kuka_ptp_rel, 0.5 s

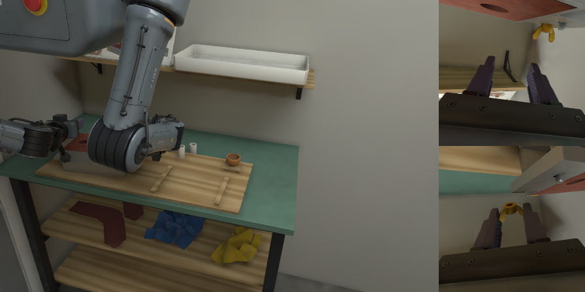R joints -32 -8 -2 106 -35 -23 -16, 351 -30 129, 64 58 -51, -66 75 3, 35. L joints -35 17 -46 104 68 10 15, 274 214 167, 93 32 -21, -33 95 -1, 51. Torso joints 772. Base. Camera -598 -504 651, 86 19 -47, 24 -97 5

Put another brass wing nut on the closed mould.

R: PTP_REL {A1 -1.60, A2 1.18, A3 1.61, A4 -11.78, A5 -7.11, A6 28.04, A7 -5.04}
R: GRIP(0.0)
L: PTP_REL {A1 0.01, A2 -0.02, A3 0.00, A4 -0.06, A5 0.00, A6 0.01, A7 0.03}
